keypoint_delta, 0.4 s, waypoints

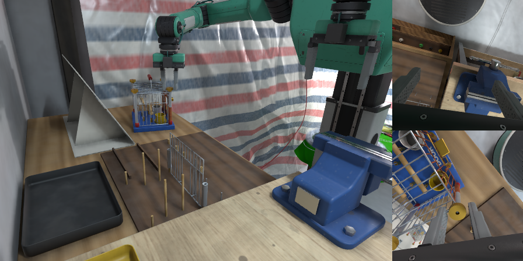R -95 217 937, 0 100 0, 100 0 -6, 32. L 313 104 568, 0 100 0, 59 0 -81, 110. Base. Camera 387, 1 39 92, 100 -2 0

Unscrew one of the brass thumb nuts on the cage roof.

R500500500523499473475500528 L500500501500500500500499500 B500500500
